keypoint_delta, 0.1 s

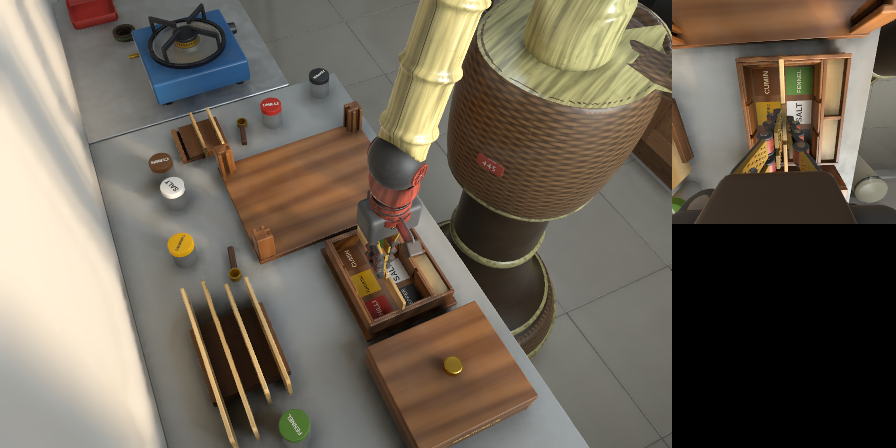R 81 849 518, -1 100 2, 91 0 41, 5. Base. Camera 917, 0 82 58, 100 0 0

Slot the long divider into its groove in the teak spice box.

R500506502504499498495500493 B500500500
